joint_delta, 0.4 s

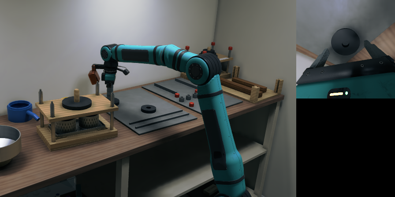R joints -26 17 82 0 80 -41, 755 331 61, 0 0 -100, -92 39 0, 110. Base. Camera -971 903 749, 85 -39 -36, -40 -92 6

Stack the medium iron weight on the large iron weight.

R500501506500493500500 B500500500
